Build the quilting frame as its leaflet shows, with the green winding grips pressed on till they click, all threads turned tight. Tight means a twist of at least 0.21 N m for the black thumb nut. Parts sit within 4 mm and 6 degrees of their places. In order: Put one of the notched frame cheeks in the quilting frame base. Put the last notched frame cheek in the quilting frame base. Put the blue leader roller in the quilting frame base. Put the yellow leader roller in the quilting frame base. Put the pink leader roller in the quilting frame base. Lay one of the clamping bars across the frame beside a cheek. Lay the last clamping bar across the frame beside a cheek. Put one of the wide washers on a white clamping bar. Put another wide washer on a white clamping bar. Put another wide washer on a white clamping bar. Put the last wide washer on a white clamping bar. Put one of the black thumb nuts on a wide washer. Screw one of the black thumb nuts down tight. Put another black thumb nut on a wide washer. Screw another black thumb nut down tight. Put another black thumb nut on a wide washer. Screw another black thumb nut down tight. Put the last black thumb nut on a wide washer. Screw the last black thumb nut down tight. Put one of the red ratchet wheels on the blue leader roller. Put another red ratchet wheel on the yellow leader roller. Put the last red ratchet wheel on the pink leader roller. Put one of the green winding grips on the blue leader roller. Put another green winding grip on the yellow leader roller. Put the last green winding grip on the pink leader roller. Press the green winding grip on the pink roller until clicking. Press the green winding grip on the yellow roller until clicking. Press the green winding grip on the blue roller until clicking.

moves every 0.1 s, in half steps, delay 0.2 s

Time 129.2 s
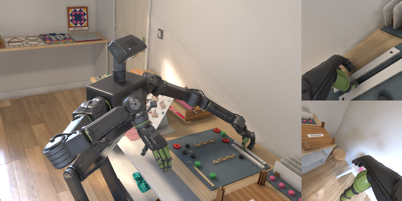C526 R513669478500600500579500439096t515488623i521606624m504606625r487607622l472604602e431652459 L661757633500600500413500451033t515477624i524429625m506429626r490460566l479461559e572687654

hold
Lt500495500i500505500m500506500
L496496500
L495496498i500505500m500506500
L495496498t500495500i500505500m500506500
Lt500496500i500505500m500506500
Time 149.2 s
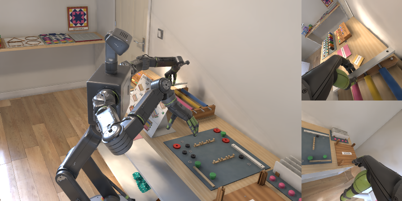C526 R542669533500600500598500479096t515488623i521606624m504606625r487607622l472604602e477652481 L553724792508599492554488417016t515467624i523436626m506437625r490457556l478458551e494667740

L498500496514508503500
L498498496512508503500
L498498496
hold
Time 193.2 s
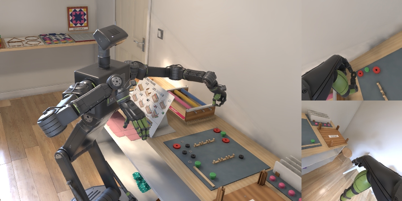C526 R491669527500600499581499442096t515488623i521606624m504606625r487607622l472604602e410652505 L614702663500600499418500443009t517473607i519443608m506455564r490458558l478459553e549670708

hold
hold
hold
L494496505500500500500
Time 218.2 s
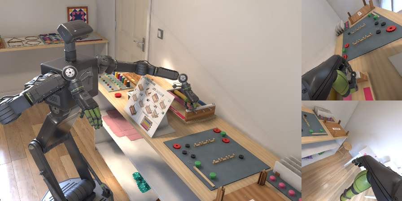C526 R441669543500600500580500440096t515488623i521606624m504606625r487607622l472604602e360652523 L580735708500600500431500573009t518473607i518441608m506456564r490458558l478458552e492676738

Lt499499499i499493499m500500506r500500504l500501503
Lm500500506l500501502
Lm500500505r500502505l500502503
Lt500499500m500500504l501502503
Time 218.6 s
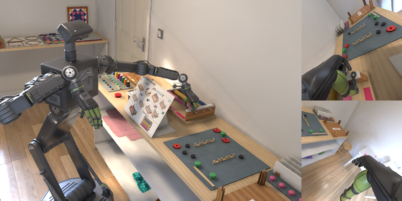C526 R441669543500600500580500440096t515488623i521606624m504606625r487607622l472604602e360652523 L580735708500600500431500573017t517476607i517432608m506456569r490458561l478460555e492676738

hold
Lr500500502l500500502
Lm500500501
L498492501t500502500i500498500
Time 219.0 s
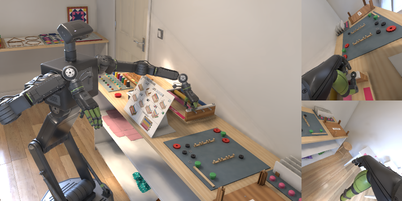C526 R441669543500600500580500440096t515488623i521606624m504606625r487607622l472604602e360652523 L580735708500600500431500573016t517475607i517431608m506456574r490460565l479462559e492676738

L498474501l500499501
L497454495
L496444466500498500500
L495448433500496500500
L496458403500488500500
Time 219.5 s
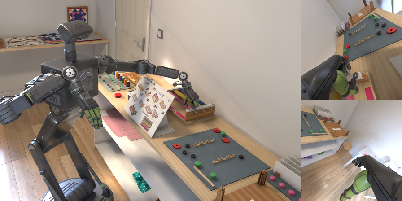C526 R441669543500600500580500440096t515488623i521606624m504606625r487607622l472604602e360652523 L580729707500600500431500572019t517477607i517429608m506456574r490459566l478461560e492674739

L494470386500478500500
L492482378500472500500
L490490379500468500500
L490496379500468500500
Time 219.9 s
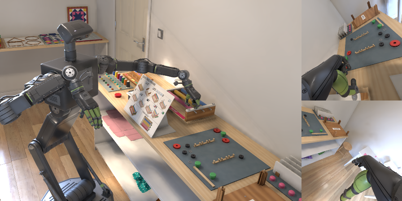C526 R441669543500600500580500440096t515488623i521606624m504606625r487607622l472604602e360652523 L579722686500600500423500564019t517477607i517429608m506456574r490459566l478461560e495673735

L490502379500468500500e532506430
L488510380500468500500
L489518382499470498500
L489532386499474498500
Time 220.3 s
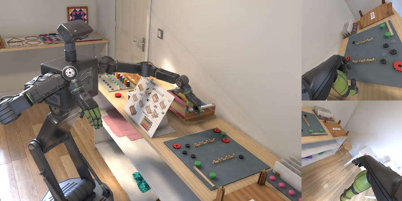C526 R441669543500600500580500440096t515488623i521606624m504606625r487607622l472604602e360652523 L578722660500600500410500544019t517477607i517429608m506456574r490459566l478461560e502675720

L488546392500480500500
L485564404
L486580420
L489594443
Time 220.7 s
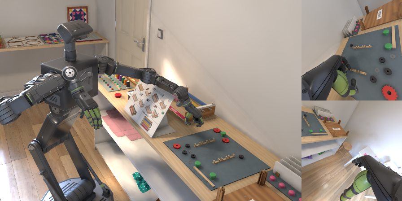C526 R441669543500600500580500440096t515488623i521606624m504606625r487607622l472604602e360652523 L576729638500600500404500529019t517477607i517429608m506456574r490459566l478461560e504679705

L493596463e485536440
L495580482e487526457
L495556496
L498526501
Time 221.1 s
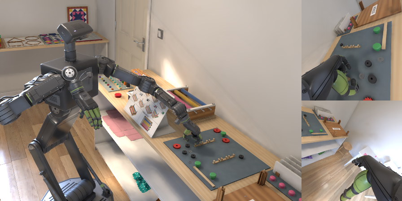C526 R441669543500600500580500440096t515488623i521606624m504606625r487607622l472604602e360652523 L574751623499600500404499528019t517477607i517429608m506456574r490459566l478461560e502688687

L499506503
hold
hold
hold
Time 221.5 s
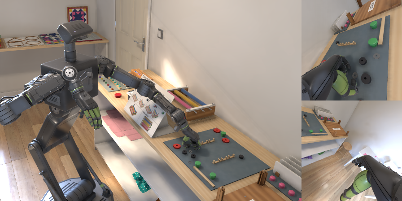C526 R441669543500600500580500440096t515488623i521606624m504606625r487607622l472604602e360652523 L574756623500600500404500528019t517477607i517429608m506456574r490459566l478461560e501690686

hold
hold
L500498504
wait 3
L499500503
L499504503
L501506502
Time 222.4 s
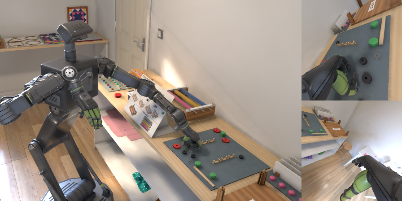C526 R441669543500600500580500440096t515488623i521606624m504606625r487607622l472604602e360652523 L575757623500600500404500528019t517477607i517429608m506456574r490459566l478461560e501690686

L501506502
L500506500
L498508501
L498508501
